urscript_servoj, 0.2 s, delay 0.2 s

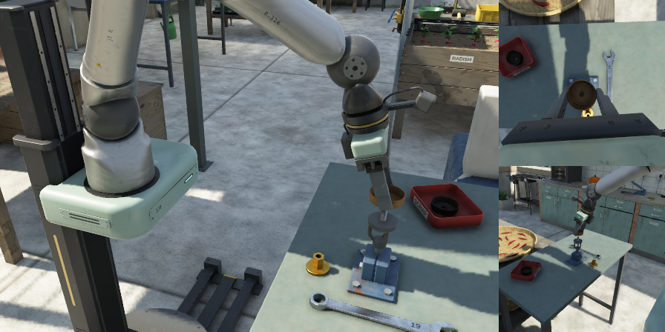R joints 38 27 41 104 -25 38 11, 602 -44 179, 32 2 -95, 7 -100 0, 54. Torso joints 483. Camera 625 -705 576, -32 82 -48, 93 36 -2
servoj([0.6593, 0.4785, 0.7194, 1.8082, -0.4398, 0.6696, 0.1868])
rq_move(130)
set_torso([0.483])

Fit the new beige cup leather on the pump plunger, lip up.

servoj([0.6463, 0.4852, 0.7031, 1.8200, -0.4545, 0.6469, 0.2009])
rq_move(137)
